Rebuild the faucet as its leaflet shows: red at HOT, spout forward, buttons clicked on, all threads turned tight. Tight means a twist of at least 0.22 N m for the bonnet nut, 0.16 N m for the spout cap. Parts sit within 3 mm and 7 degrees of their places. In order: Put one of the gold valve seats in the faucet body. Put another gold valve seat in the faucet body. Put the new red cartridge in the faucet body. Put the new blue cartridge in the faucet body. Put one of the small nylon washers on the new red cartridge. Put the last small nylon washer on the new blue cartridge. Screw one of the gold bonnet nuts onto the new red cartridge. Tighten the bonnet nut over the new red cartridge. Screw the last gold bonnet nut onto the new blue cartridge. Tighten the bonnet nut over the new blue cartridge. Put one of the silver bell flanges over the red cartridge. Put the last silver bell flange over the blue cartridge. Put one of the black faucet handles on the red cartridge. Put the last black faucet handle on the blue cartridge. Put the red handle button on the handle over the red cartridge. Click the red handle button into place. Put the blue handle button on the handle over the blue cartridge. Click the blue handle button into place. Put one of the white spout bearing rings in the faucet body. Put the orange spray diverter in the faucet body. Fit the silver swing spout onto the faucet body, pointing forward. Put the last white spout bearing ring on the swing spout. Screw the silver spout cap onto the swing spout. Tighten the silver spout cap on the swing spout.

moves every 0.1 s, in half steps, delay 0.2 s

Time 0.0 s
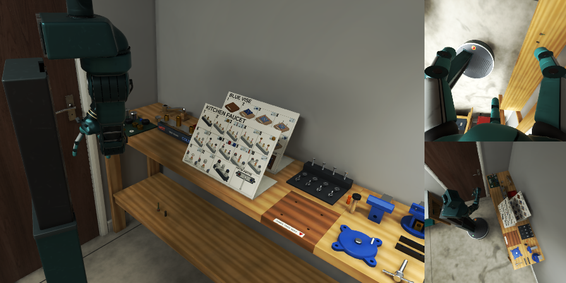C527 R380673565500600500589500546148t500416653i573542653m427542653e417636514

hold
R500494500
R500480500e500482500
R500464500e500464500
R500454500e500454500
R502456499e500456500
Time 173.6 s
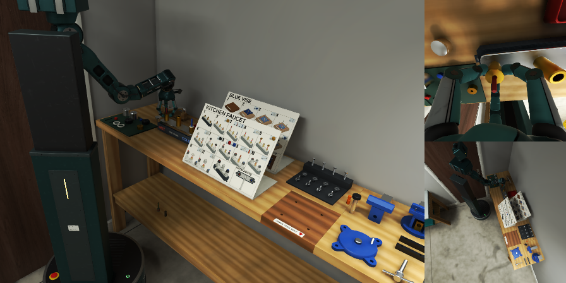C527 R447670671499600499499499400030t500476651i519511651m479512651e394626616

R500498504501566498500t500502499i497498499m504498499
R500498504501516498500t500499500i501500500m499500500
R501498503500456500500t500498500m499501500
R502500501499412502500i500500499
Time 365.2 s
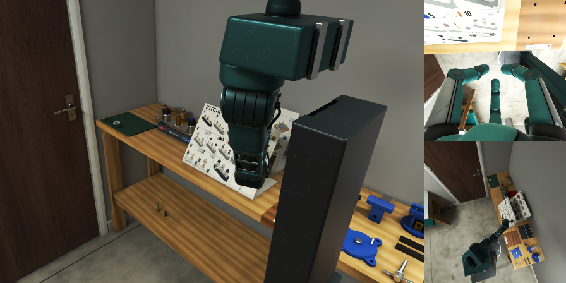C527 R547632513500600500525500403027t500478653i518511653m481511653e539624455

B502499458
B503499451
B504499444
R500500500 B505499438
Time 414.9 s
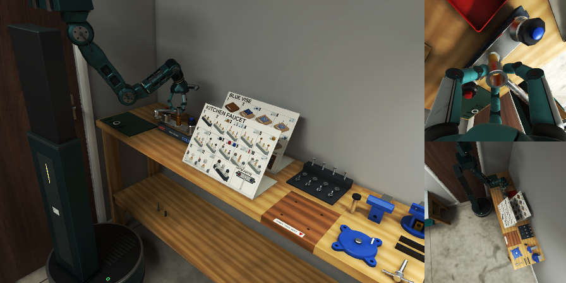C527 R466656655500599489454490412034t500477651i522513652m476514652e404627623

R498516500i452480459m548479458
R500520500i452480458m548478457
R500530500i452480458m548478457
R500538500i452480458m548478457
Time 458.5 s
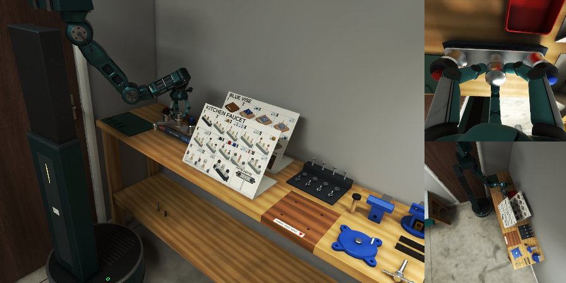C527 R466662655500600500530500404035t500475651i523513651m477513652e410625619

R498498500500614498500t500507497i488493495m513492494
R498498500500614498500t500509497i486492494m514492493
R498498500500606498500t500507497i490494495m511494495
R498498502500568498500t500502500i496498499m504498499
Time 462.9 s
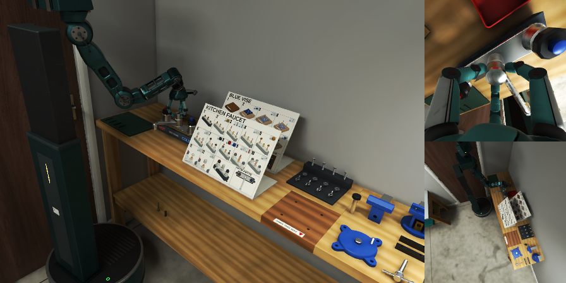C527 R465662655500600500496500400040t500473651i525515652m476514652e407626618

R500500500500484502500t500506498i490494496m510494496
R500500500500544500500t500511496i485491494m515491494
R500500500500590500500t500511496i485491493m516491493
R498498500500610500500i486492494
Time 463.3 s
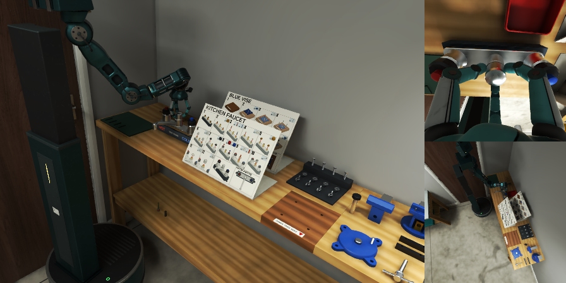C527 R466662655500600500530500405036t500474651i523513651m477513652e410625619

R498498500500614500500
R498500502500614498500
R498498502500606498500
R498498502500566498500
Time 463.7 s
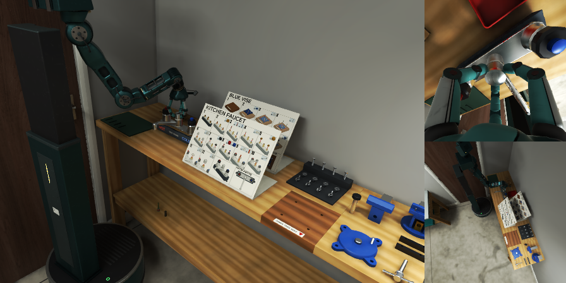C527 R466662655499600500453499412034t500475651i522513651m478513651e399630618

R500498502500526498500
hold
hold
R498498500500498500500t500507497i489494495m511494495
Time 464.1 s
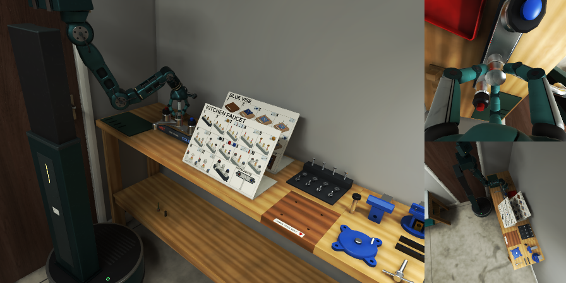C527 R466662655500600500422500437034t500475651i522513651m478513652e397631619

R498498500500490500500t500502499i496498499m504498499
R498500500500452500500t500499500i501500500m499500500
R498500500500412500500t500499500i501501500m499501500
R500500500500390500500t500499500m498501500
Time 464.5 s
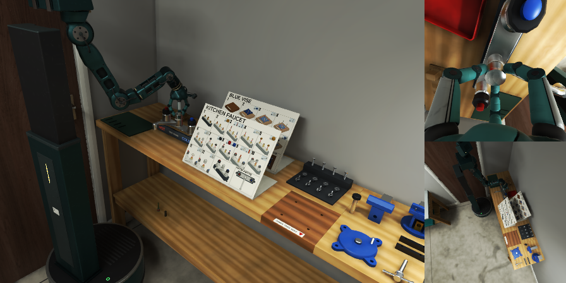C527 R466662655500600500427500432035t500474651i523513652m478513652e398631619

R502500500500386500500
R502500500500386500500
R502500502500394502500t500500501i501501501m501500501
R502498502500434502500t500501500i497498499m503498499
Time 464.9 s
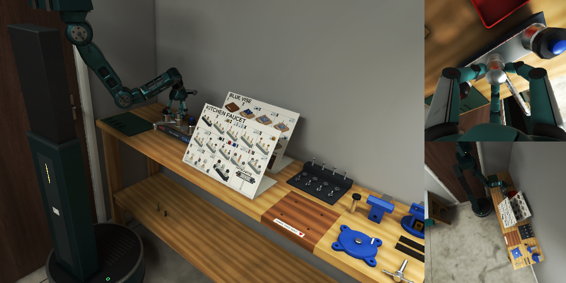C527 R465662655500600500496500400039t500473651i525514652m476514652e407626618

R500498500502484500500t500506498i491495496m510494496
R500500498500544500500t500511496i484491494m516491493
R500500500500590500500t500510496i486492494m516491493
R498498500500610500500
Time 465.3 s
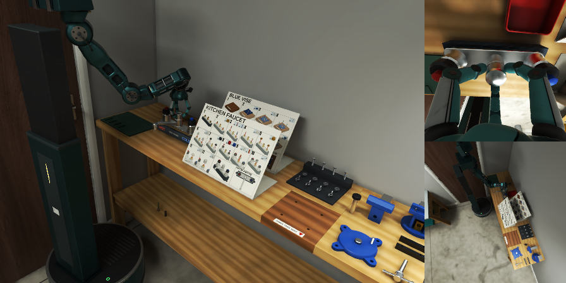C527 R466662655500600500530500405035t500475651i523513651m477513652e410625619

R498498500500614498500
R498500500500614498500
R498498500500606498500t500507498i490494496m511494496
R498498500500566500500t500502500i496498499m504498499
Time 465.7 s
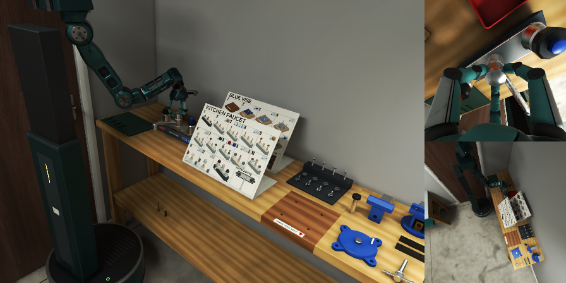C527 R466662655500600500453500411034t500475651i522513651m478513652e399630618

R498498500500516500500t500499500i501500500m499500500
R498500500500456500500t500499500
R498500500498412500500t500499499i501501499m499501499
R500500500500392500500
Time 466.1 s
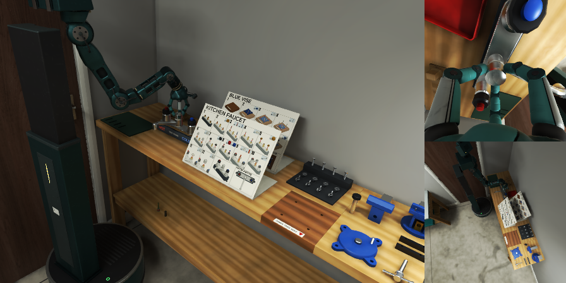C527 R466662655500600500427500432037t500474652i524514652m477513652e398631619

R500500500500386500500
R502500500500386500500
R502500500502394500500t500497501i500500501m500500501
R500498500502434500500t500500501i498499500m502499500
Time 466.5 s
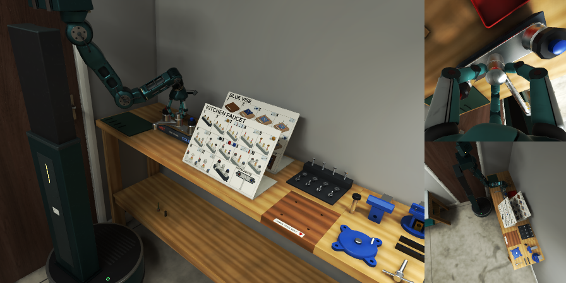C527 R465662655500600499496499400039t500473651i525514651m476514651e407626619

R500498500500484500500t500505499i492496498m508495497
R500500500500544500500t500512496i486492494m515491493
R500500500500590500500t500511496i486492494
R498498500500610500500t500510496i486492494m515491493
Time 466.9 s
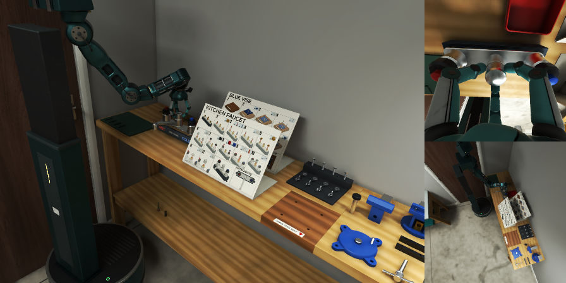C527 R466662655500600500530500405035t500474651i523513651m478513651e409625619

R498498502500614500500
R498498502500614500500m514492494
R498498500500606498500t500508498i490494496m511494496
R498498502500566498500t500502499i496498499m504498499
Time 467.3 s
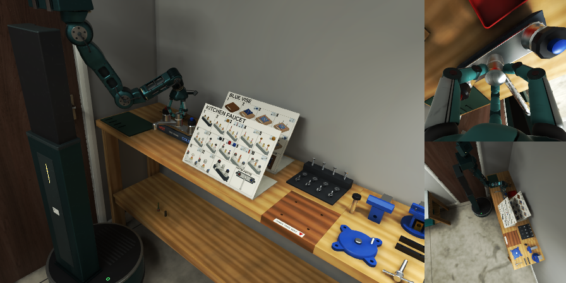C527 R466662655499600500454500411033t500475651i522513651m479512651e399630618

R498498502500518498500t500499500i501500500m500500499
R498500500500458500500t500499500m499501500
R500500500498412500500t500499500
R502500500500390500500
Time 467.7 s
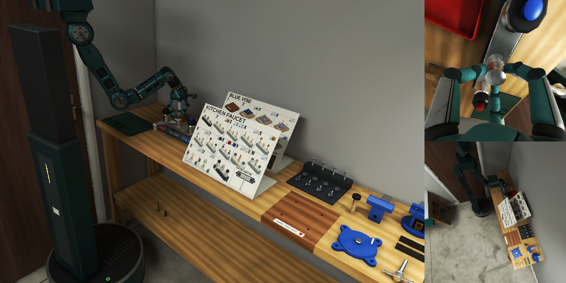C527 R466662655500600500426500432036t500473651i524514652m478513651e398631619

R502500500500386500500i499500499
R500500500500386500500
R500500502500394500500t500498501i502501501m500500501
R500498502502434502500t500503500i496498500m505497499
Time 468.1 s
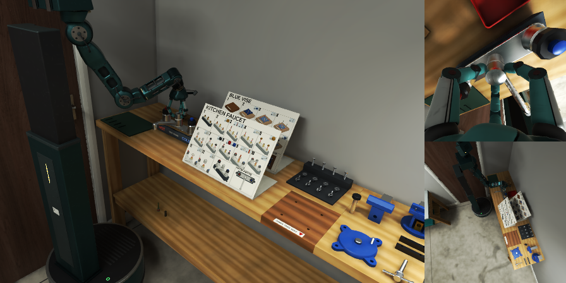C527 R466662655500600499496499400038t500473651i524514651m477513652e407626618

R502498500502484502500t500508498i490494497m511494496
R502500498500544500500t500512495i484491493m516491492
R500500500498590498500t500507497i488493495m513493494
R500498500500610500500t500505498i492495497m510494496
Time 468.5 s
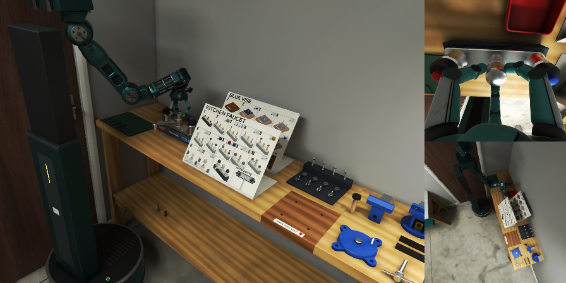C527 R466662655500600500530500405035t500475651i523513651m478513652e410625619

R498498500500614500500
R498500500500614498500t500507498i489494496m512493495
R498498500500606498500t500506498i491495497m510494496
R498498500500566498500t500502499i497498499m503498499
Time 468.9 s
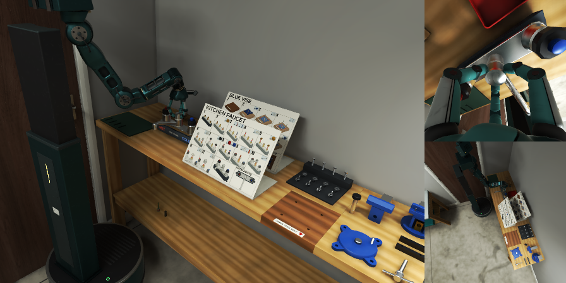C527 R466662655499600500454499411034t500475651i523513651m478512652e399630618

R498500500500516498500t500499500i501500500m499500500
R498500500500458500500i501501500m499501500
R498500500498412500500t500499500m499501500
R500500498500390500500
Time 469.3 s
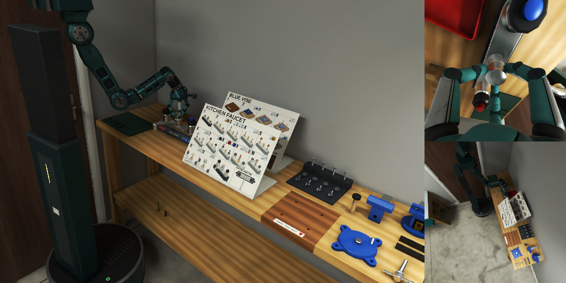C527 R466662655500600500427501432037t500474651i524514652m478513652e397631619

R502500500500386500500
R502500500500386500500
R502500502500394502500t500498501i501500501
R502498502502434502500t500503499i495497498m506497498
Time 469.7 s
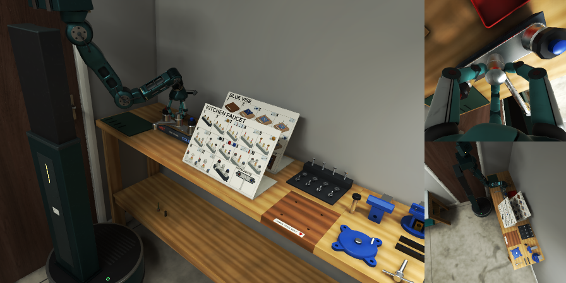C527 R466662655501600500496500400039t500473652i525514652m477514652e407626618

R500498500502486500500t500508497i489493495m512493495
R500500498500544500500t500512496i484491493m517490493
R500500500498588500500m516491493
R500498500500610500500
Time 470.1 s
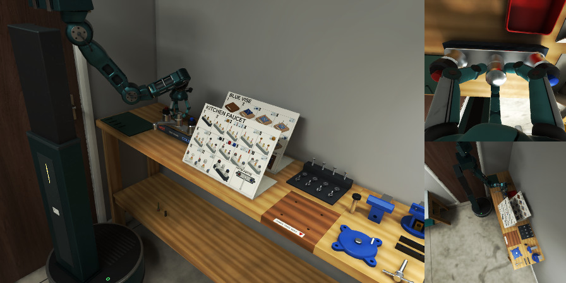C527 R466662655500600500530500404035t500475651i523513651m478513652e409625619

R500498500500614498500t500508497i488493495m513492494
R498498500500614498500t500509496i486492494m515492493
R498498500500606498500t500507497i489494496m511494495
R498498500500566500500t500502499i496498499m504498499
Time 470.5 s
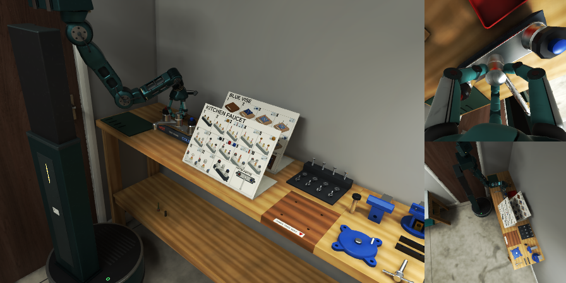C527 R466662655500600500453500411034t500475651i523513651m478513652e399630618

R498498500500516500500t500499500i501500500m499500500
R498500500500456500500t500499500m499501500
R498500500500410500500t500499500i501501500m499501500
R500500500500390500500
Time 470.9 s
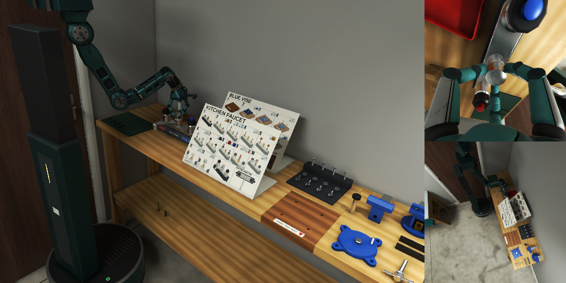C527 R466662655500600500427500432037t500473651i524514652m477513652e398631619

R502500500500388500500
R502500500500386500500
R502500500500394500500t500500501i501501500
R502498500500434502500t500501500i497498499m503498499
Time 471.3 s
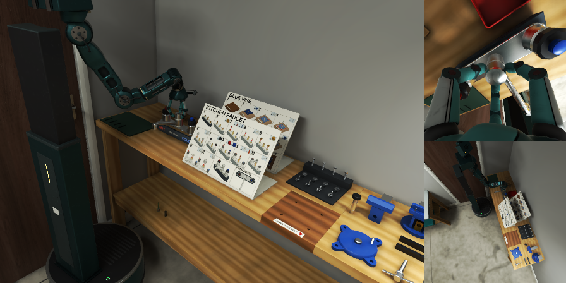C527 R466662655500600500496500400039t500473651i525515652m477513652e407626618

R500498500500486502500t500506498i491495497m510494496
R500500500500544500500t500510496i485491494m516491493
R500500500500588500500t500510496i485491494m516491493
R500500500500610500500i486492494
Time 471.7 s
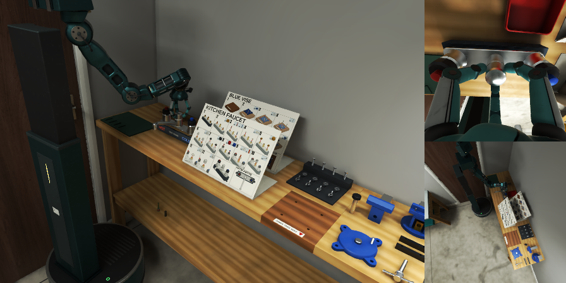C527 R466662655500600500530500404036t500474651i523513651m477513652e409625619

R498500500500614498500
R498498500500614498500
R500498500500606498500
R500498502502568498500
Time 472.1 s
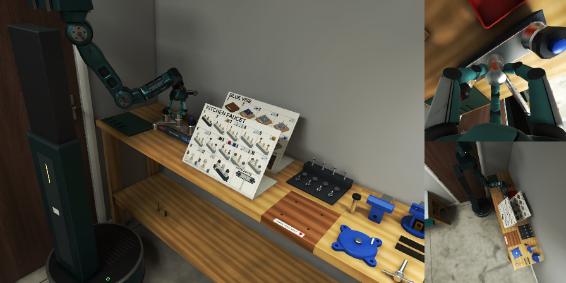C527 R466662655500600500454500411035t500474651i523513651m478513652e399630618

Rt500508497i489493495m512493494
R500498500500504500500t500505498i491495496m510494495
Rt500507498i489494496m512493495
Rt500506498i491495496m510494496
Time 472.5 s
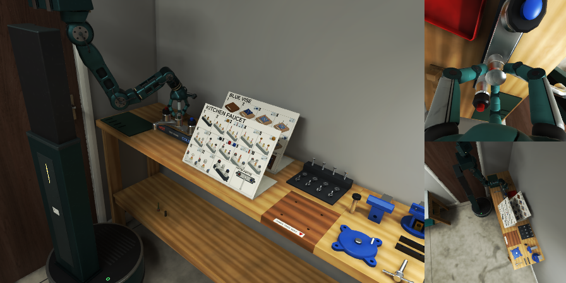C527 R466662655501600501423501437035t500474651i523513651m478513652e396631619

R498498500500498500500t500502499i497498499m504498499
R498500500500490500500t500499500i501500500m499500500
R498500500500452500500t500499500
R498500500500412500500t500499500i501500500m499501500
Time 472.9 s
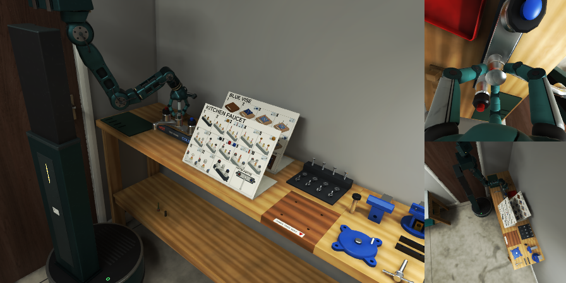C527 R466662655500600500423500436036t500474651i524514652m478513652e397631619

R500500500500392500500
R502500500500388500500
R502500500500386500500
R502500500500394502500t500500501i499499500m501500500
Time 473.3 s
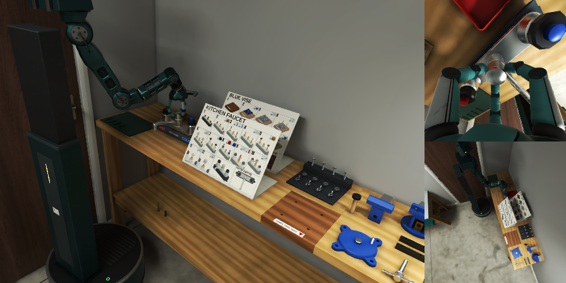C527 R465662655500600500475500403039t500472651i525515652m477514652e404628618

R502498502500434502500i498499499m503498499
R500498502500484500500t500506498i491495497m509495496
R500500500500544500500t500511496i486492494m515491493
R500500500500588500500t500511496i485492494m516491493
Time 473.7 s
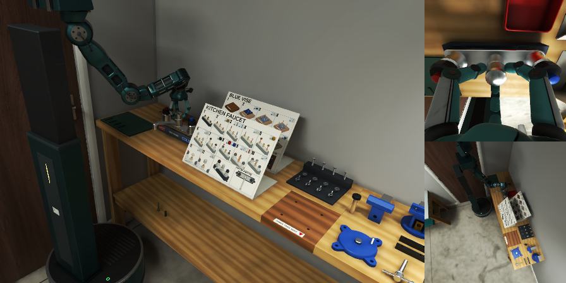C527 R466662655500600500534500406038t500472652i524514651m477514652e411624619

R498500500500610500500m516491493
R498500500500614498500
R498500500500614498500
R498498500500606498500t500507497i490494496m511493495
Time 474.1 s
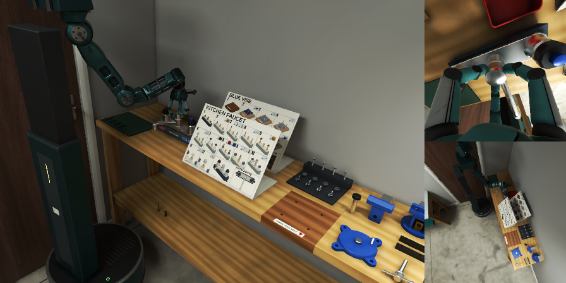C527 R466663655499600500473500404034t500475651i522513651m478513651e402629618

R498498500500566498500t500502499i496498499m504498499
R498500500500516500500t500499500i501500500m499500500
R498500500500458500500t500499500m499501500
R498500500500412500500t500499500i501501500
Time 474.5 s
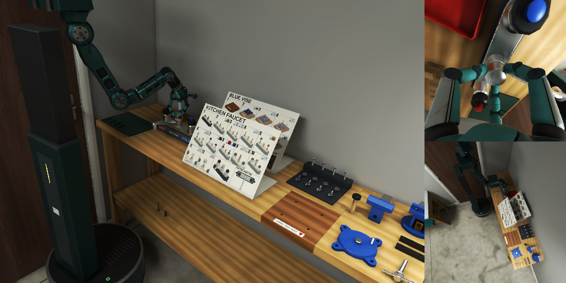C527 R466662655500600500424500435035t500475651i523513651m478513652e397631619

R500500500500390500500
R502500500500386500500
R502500500500388500500m499500500
R500500500500394500500t500498501i499499501m500500501
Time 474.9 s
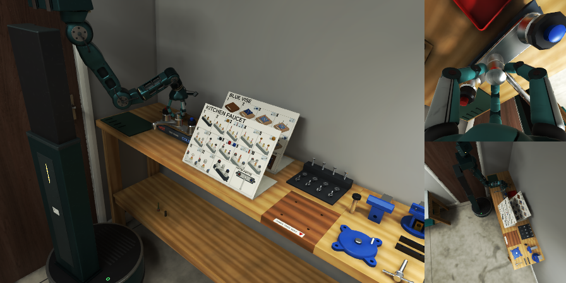C527 R465662655500600500476500403038t500473652i525514652m477513652e404628618

R500498502502434500500t500501500i498499499m503498499
R502498502502484502500t500506498i491495497m509495497
R500500500500544500500t500512496i485492494m515491493
R500500500498590500500t500511496i485491494m516491493
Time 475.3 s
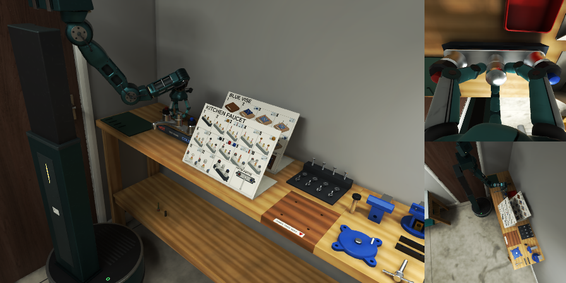C527 R466663655500600500535500406038t500473652i524514652m477513652e411624619

R498498500500610500500t500507497i489494495m513492494
R498498500500614500500t500508497i488493495m514492494
R498498500500614498500t500509496i487493494m515491493
R498498500500606498500t500507497i490494496m511494495
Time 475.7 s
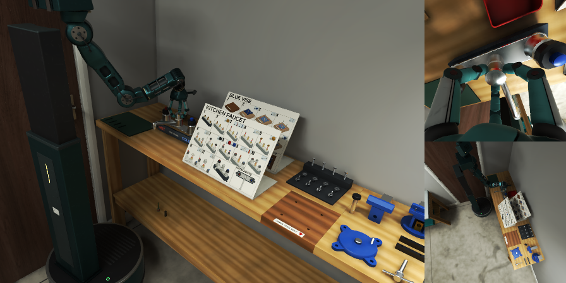C527 R466663655499600500473500404034t500475651i522513651m478513652e402629618

R498498500500568498500t500502500i497498499m504498499
R498498500500518498500t500499500i501500500m499500500
R498500500500458500500t500499500i501501500m499501500
R498500500498412500500t500499500i501501500m499501500
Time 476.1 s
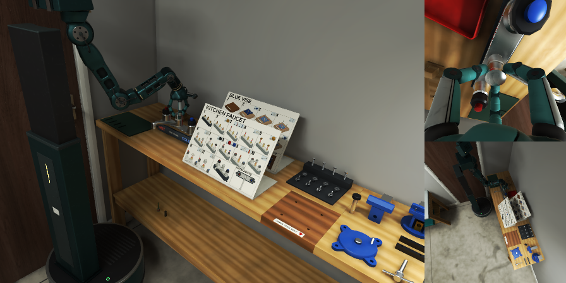C527 R466663655500600500423500436035t500475651i523513652m478513652e397631619

R500500500500390500500
R502500500500386500500
R502500500500386500500t500500499
R502498502500394500500t500498501i499499501m500500501
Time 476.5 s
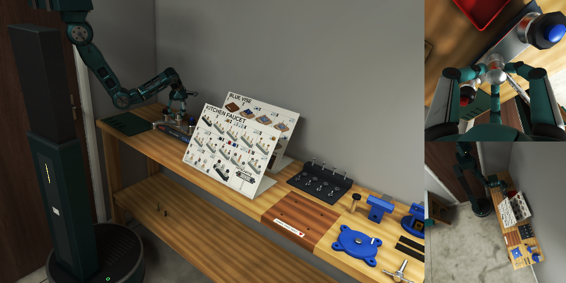C527 R465663655500600500476500403039t500473652i525514652m477513652e404628618

R500498502502434502500t500503500i495497499m505497499
R500498500502486502500t500508498i489494496m512493495
R500500498500544500500t500513495i484491492m517490491
R500500500498588500500t500510496i485492493m515491492
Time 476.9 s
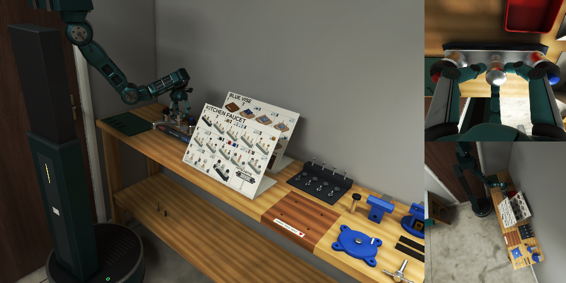C527 R466662655500600500535500406037t500473652i524514652m477513653e411624619

R500500500500610500500t500508497i488493495m513493494
R500498500500614498500t500508497m513492494
R498498500500614498500t500509497i487493495
R500500502500608498500i487493494
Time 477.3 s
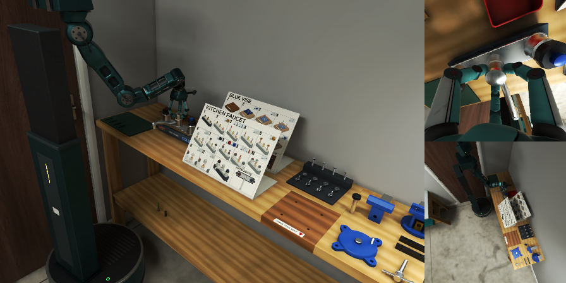C527 R466663655499600500473500404034t500475651i522513651m479512651e402629618

R500500502502570498500
Ri488493494m512493495
Rt500507496i489493495m510494495
Rt500507497i491494496m509494496
